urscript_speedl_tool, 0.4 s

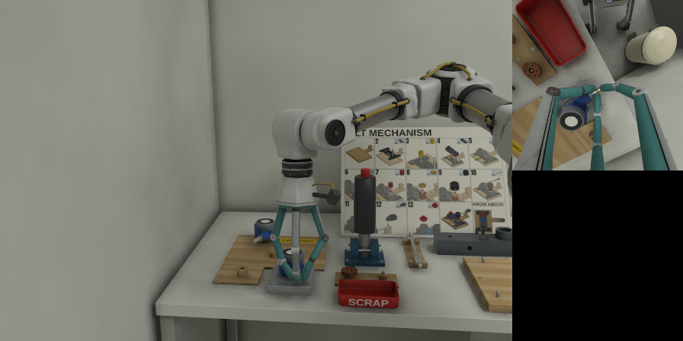R 67 449 974, -2 100 -8, -93 -4 -36, 9, tips 0 -10 199, 10 5 199, -11 6 199. Base. Camera 1277, -1 23 97, 100 3 0

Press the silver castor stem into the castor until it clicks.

speedl(in_tool([0.000, 0.000, 0.000, 0.00, 0.00, 0.00]), a=5)
rq_move(237)
set_thumb([0.000, -0.028, 0.008])
set_index([0.028, 0.016, 0.009])
set_middle([-0.033, 0.028, 0.014])
set_base([0.000, 0.000, 0.000])
